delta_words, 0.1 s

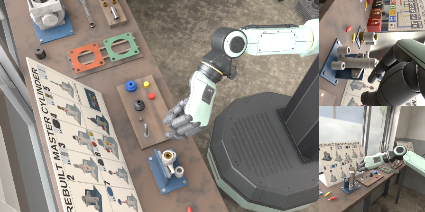R 22 858 417, -73 67 -14, 9 -10 -99, 9, tips 20 36 149, 21 77 150, 8 52 89, -13 48 79. Camera 985, 0 87 49, 100 1 0

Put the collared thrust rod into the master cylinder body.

R left 16 down 29 away 25 tipnear 1 open 1t500500500i499500500m500500500r500500499
